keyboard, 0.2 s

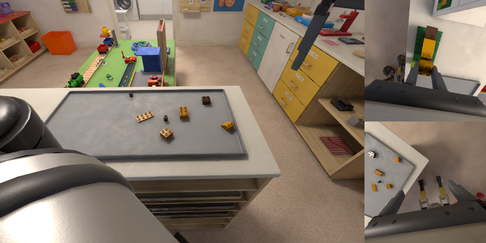R 228 113 202, 0 100 0, 76 0 -65, 110. L -588 293 271, 0 100 0, 1 0 100, 30. Base. Head 40 46. Camera 430, 0 72 70, 100 0 0

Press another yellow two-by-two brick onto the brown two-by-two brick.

L> f1 x10
